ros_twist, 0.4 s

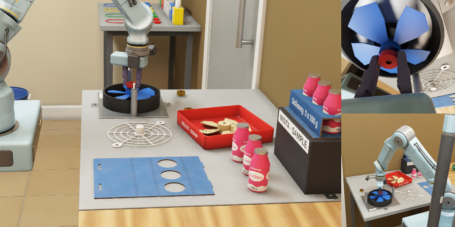R 462 248 72, -1 1 -100, 92 -39 -1, 29. Base. Camera 319 -1387 572, 14 93 -34, 99 -14 4

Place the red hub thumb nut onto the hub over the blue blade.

twist: {linear: {x: 0.000, y: -0.002, z: 0.002}, angular: {x: 0.00, y: -0.01, z: -0.16}}
gripper: {position: 0.024}
cmd_vel: {linear: {x: 0.000, y: 0.000}, angular: {z: 0.000}}
